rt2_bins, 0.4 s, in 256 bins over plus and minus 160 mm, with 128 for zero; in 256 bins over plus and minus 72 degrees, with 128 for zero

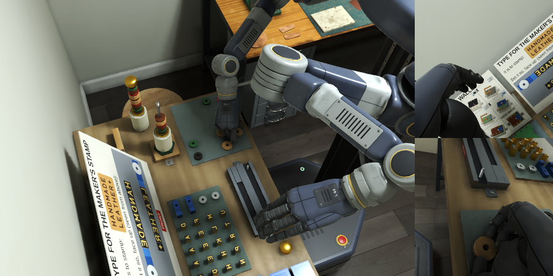R 303 -140 820, -23 15 -96, 54 84 0, 17, tips 17 24 106, 17 68 107, 6 44 70, -10 40 62, -21 39 56. L 420 319 1261, 25 -4 -97, -95 16 -26, 96, tips 15 12 123, 21 -106 124, 4 -106 125, -13 -107 122, -28 -104 102. Base. Camera 669 549 2022, -19 -50 -85, -94 35 0

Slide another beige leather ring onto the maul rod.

0 129 128 133 128 128 128 221 127 127 128 127 129 128 128 128 126 128 129 126 127 129 126 128 128 128 128 128 128 0 128 128 128 128 128 128 128 128 128 128 128 128 128 128 128 128 128 128
